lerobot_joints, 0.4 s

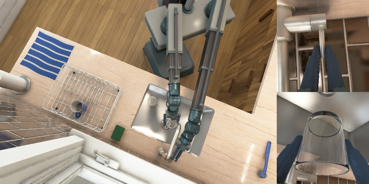R joints 24 73 65 5 -57 -9, 670 -428 11, 53 -16 -83, 28 96 -1, 76. L joints -38 226 226 13 -30 -14, 868 -506 92, 61 -62 -49, 71 71 -1, 10. Torso joints 635. Camera 580 -630 1193, -16 6 -98, 37 93 0
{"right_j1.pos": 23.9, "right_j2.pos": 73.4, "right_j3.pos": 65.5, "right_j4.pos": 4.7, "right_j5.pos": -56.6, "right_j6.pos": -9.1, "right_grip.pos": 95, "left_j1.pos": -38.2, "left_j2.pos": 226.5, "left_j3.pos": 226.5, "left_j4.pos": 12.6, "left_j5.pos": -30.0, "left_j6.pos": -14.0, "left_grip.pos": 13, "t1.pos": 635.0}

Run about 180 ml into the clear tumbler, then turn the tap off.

{"right_j1.pos": 23.9, "right_j2.pos": 73.1, "right_j3.pos": 65.2, "right_j4.pos": 4.7, "right_j5.pos": -56.6, "right_j6.pos": -9.1, "right_grip.pos": 83, "left_j1.pos": -38.1, "left_j2.pos": 221.0, "left_j3.pos": 221.0, "left_j4.pos": 12.7, "left_j5.pos": -30.2, "left_j6.pos": -14.1, "left_grip.pos": 1, "t1.pos": 635.2}
